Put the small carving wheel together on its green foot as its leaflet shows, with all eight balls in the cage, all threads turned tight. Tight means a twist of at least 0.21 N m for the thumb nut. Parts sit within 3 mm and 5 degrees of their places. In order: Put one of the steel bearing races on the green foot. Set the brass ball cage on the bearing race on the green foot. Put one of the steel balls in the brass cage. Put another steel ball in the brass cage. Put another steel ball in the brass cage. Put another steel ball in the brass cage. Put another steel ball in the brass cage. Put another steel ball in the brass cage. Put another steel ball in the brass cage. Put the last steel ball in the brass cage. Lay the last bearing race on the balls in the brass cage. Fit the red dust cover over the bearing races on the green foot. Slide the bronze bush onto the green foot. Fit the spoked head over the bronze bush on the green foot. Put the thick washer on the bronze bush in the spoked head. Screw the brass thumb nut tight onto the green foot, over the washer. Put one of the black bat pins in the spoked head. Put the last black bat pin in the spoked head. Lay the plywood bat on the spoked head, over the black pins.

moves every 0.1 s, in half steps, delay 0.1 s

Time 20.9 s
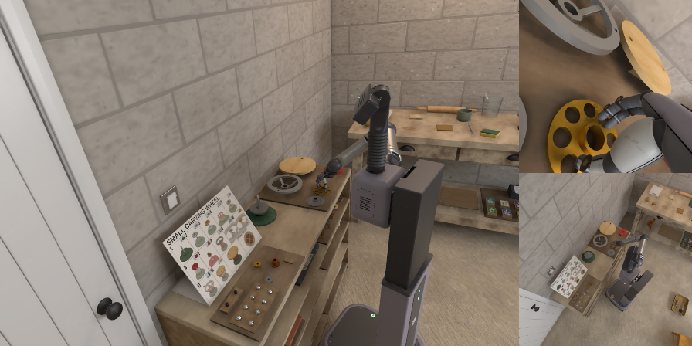C528 R562737634500600500458500591044t513511604i520568606m505567605r492534555e636652610

Rt500504500i500495500m500495500
Rt499504500i500494500m501500500
Rt499504500i500494500
Rt500499500i500494500
Ri500494500
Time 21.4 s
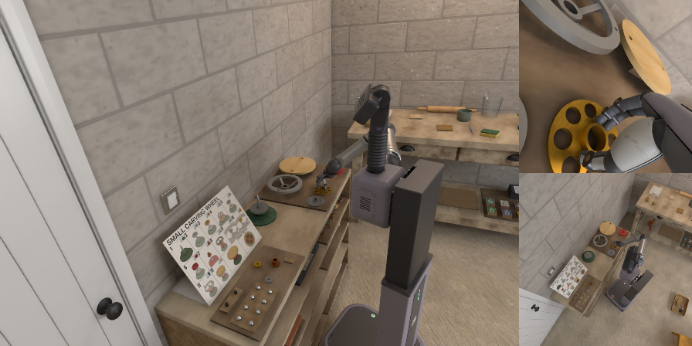C528 R562738634500600501458499591034t513516605i520561606m505565606r492534555e635652610

Rt500501500i500498500m500499500
Rt500512498i499494498m499494498r500500499
Rt501523495i499489497m499489497r500500497
Rt502529491i498485495m499487496
R500498500t503527491m500491497
R497482499t503528491i498482495m500489497r500500498
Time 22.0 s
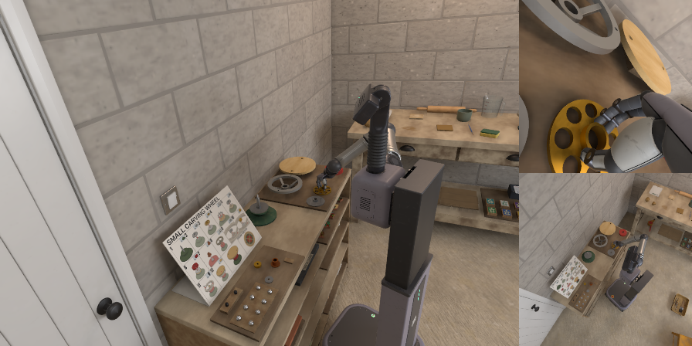C528 R562738633500600500458500591027t513519604i520558605m505559604r492534553e635652610

R494464496r500500498
R472440486r500500498
R448428473
R418430460t503528490r500500498
R398442450
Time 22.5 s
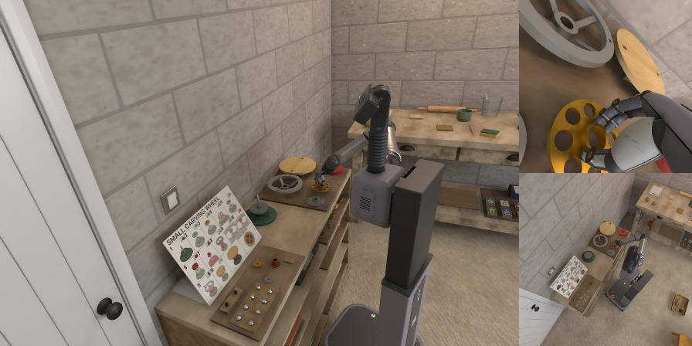C528 R559730632500600500458500591026t512519605i521557606m505559605r492534550e634648609

R385450445
R381454442t505528490m500489496r500501498
R382454439e386470486
R384454438e392478481
R385454440
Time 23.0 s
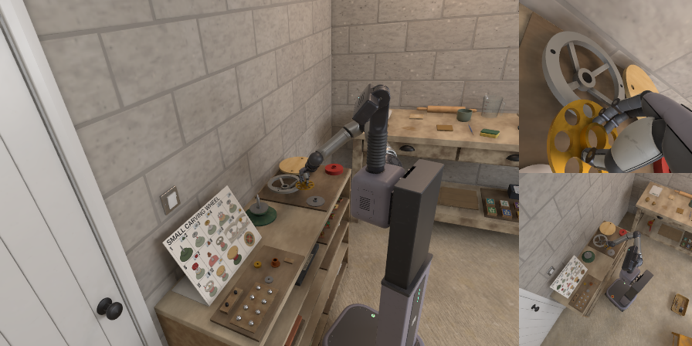C528 R535718620501600501458500591026t512519605i522557606m505559605r492534548e610637608

R383454441i496483494r500501500
R383454441
R383454441e402496454
R383452441e405504451
R385452440e405510446
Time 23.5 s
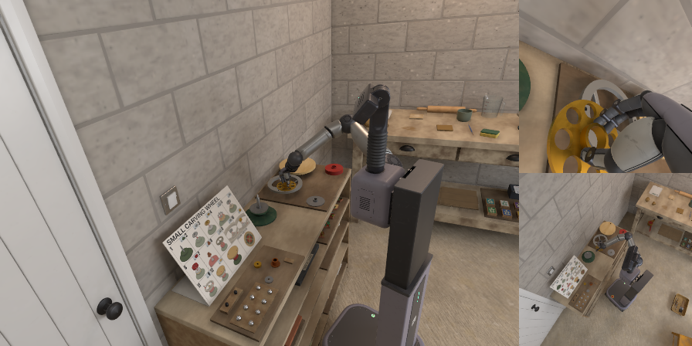C528 R509709607501600500458500591027t513519605i520558606m505559605r492535547e587634600

R385452440e406512439
R385456440e408520432
R388470443e410532427
R399486447e416542426
R431514463e441542448
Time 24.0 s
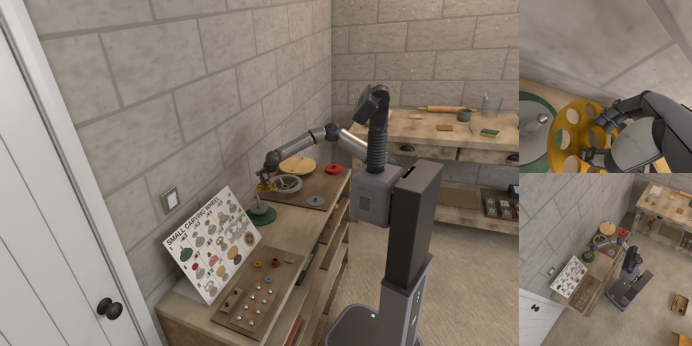C528 R481700593501600500458501591027t513519605i520558606m505559605r492535547e562640582

R465532481e466534474
R490530493
R500514500
hold
hold
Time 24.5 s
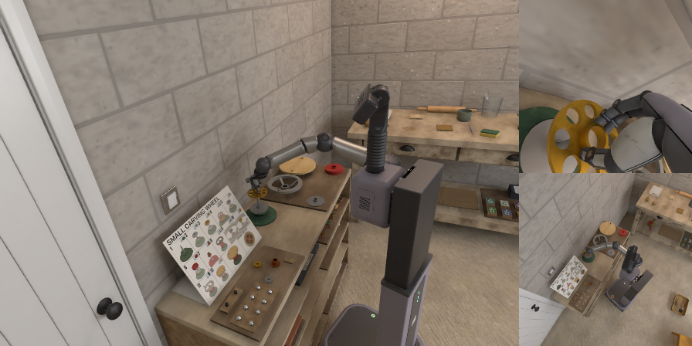C528 R474705590501600500458500591027t513519605i520558606m505559605r492535547e558645579

R502496499501500502500
hold
R502498499
R501502497503498501500
R499512498
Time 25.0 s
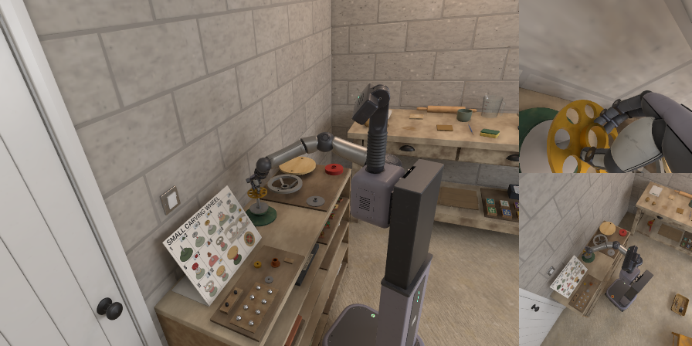C528 R474705590500600500458500591027t513519605i520558606m505559605r492535547e558645579

R501528497
R501548497
R501568497
R501572497
R501564497
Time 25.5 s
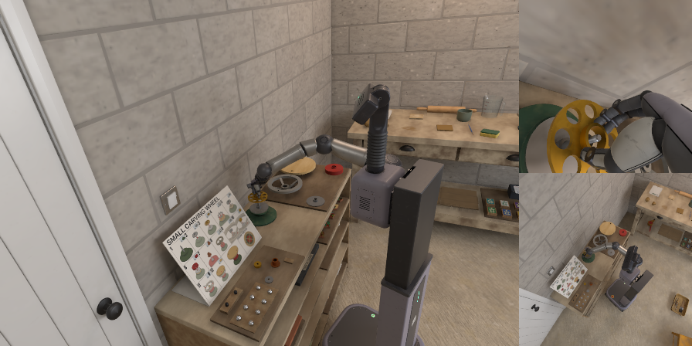C528 R474715590500600501458499591027t513519605i520558606m505559605r492535547e556650579

R501542497e496528502
hold
R504504498
hold
hold
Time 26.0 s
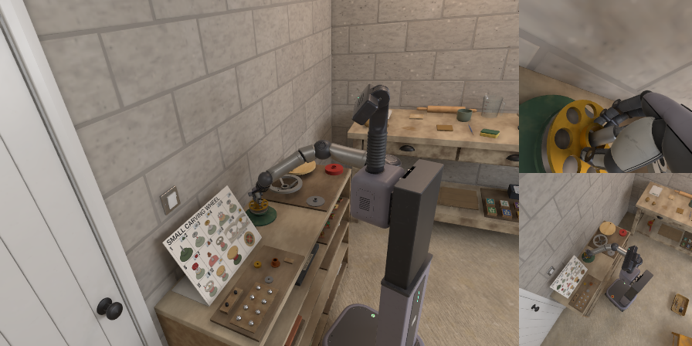C528 R474723590500600501458499591027t513519605i520558606m505559605r492535547e555654579

hold
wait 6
R501500497502500499500
R501504497
R501508497
R502510499
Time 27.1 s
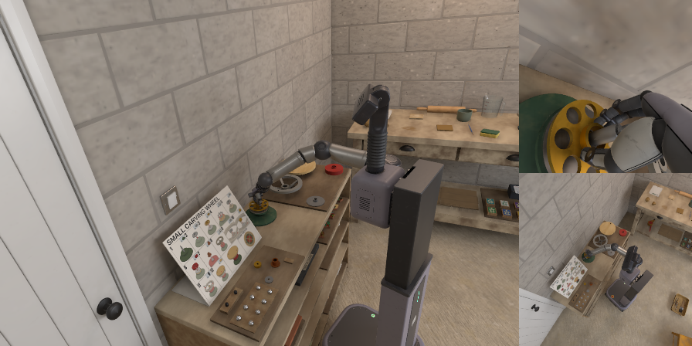C528 R474724590500600502457498590027t513519605i520558606m505559605r492535547e555654578

R502510499
R502510499
R501510497
hold
hold
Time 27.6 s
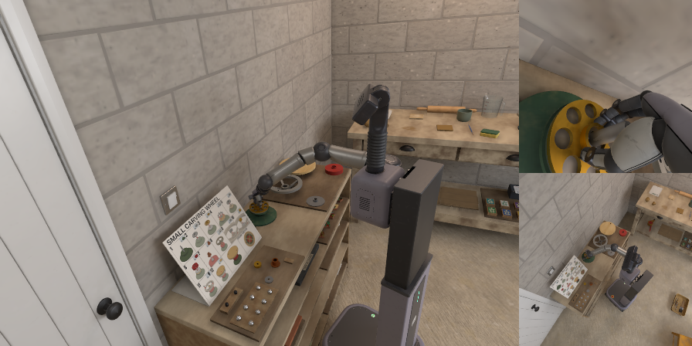C528 R474727590500600502458498591026t513519605i520558606m505559605r492535547e554656578

hold
R502500499t501518495i499489497m500492497
Rt500504499i500497499m500498499
Rt500499500i500501500m500501500
R501494497t500498500i499502500m500502500
R501480497t500497500i499503500m500503500
R501462497t500495500i500506500m500505500r500500501
R504434498t500493499i500509499m500508500r500499504
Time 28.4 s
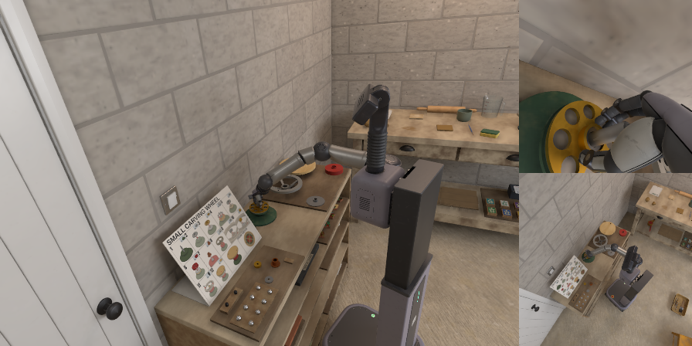C528 R474724590500600502458498591035t513515605i520562606m505563605r492535548e555654578

R502412495t500495500i500506500m500505501r500498505
R501400482r500499505e513452499
R499406465r500500504
R501444449t500501500r500500503
R500484443t500501500
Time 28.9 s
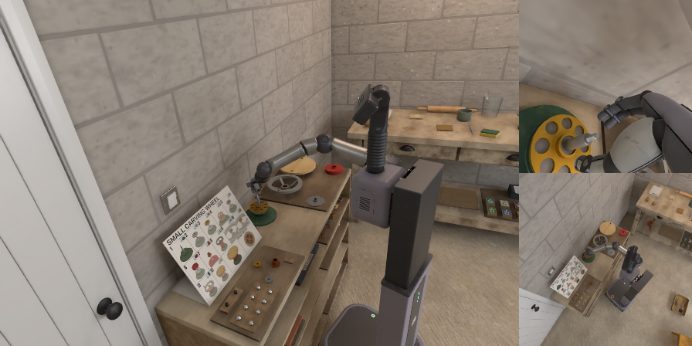C528 R474707586500600502458498591046t513510605i520569606m505568606r492534554e557646578

R500506456
Ri500500499
R501502493
hold
hold
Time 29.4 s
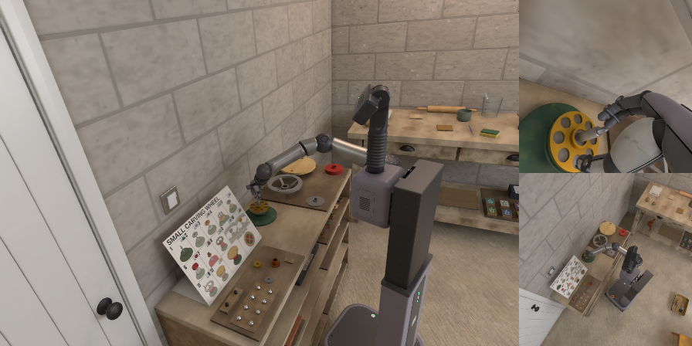C528 R474707580500600502457498590045t513510604i520568605m505568606r492534555e556644575

hold
Rt500498500i500503501m500496498
Rt500491501i498510501m499482490
Rt500484500i495516500m499471474
Rt500483498i495516498m500475467
Rt500488498i495510498m501487470
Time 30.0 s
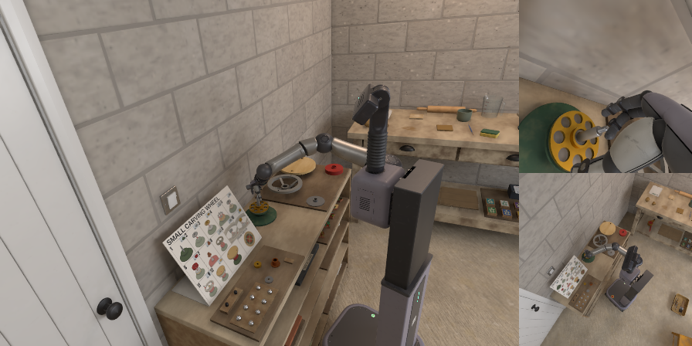C528 R474707580500600502457498590053t513496605i516585605m504540581r492534555e556644575

Rm501497486
Rm500498494
Rm500500496
hold
hold
